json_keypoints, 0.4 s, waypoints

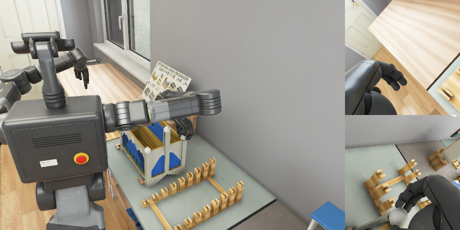R 170 -533 1020, -3 0 -100, -70 -71 2, 26, tips 15 26 124, 23 67 125, 6 67 125, -10 43 56, -22 42 51. L 599 -66 1173, 3 1 -100, -100 0 -3, 60, tips 15 -9 124, 24 -84 125, 6 -84 125, -10 -40 66, -21 -39 59. Base. Camera -794 -158 1719, 83 -27 -49, -28 -96 4
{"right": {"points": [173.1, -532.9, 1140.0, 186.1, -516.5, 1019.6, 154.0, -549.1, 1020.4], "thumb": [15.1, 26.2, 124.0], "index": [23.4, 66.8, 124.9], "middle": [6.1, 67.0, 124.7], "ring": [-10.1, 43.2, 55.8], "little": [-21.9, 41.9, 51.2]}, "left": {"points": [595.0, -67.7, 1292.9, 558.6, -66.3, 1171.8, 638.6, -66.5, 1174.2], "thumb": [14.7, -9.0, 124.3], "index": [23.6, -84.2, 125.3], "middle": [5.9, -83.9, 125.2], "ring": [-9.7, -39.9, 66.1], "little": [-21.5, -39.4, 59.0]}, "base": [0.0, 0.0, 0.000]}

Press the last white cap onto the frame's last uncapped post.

{"right": {"points": [173.1, -532.8, 1137.4, 180.9, -521.6, 1017.2, 159.2, -543.6, 1017.7], "thumb": [14.1, 33.2, 123.0], "index": [22.8, 63.6, 124.2], "middle": [6.1, 64.0, 124.7], "ring": [-10.3, 43.5, 55.6], "little": [-21.3, 41.0, 52.0]}, "left": {"points": [594.7, -67.7, 1293.1, 558.3, -66.2, 1171.9, 638.3, -66.4, 1174.3], "thumb": [14.8, -9.1, 124.3], "index": [23.6, -84.4, 125.3], "middle": [5.9, -84.6, 125.0], "ring": [-9.7, -39.8, 66.1], "little": [-21.3, -39.4, 58.8]}, "base": [0.1, 0.0, 0.000]}
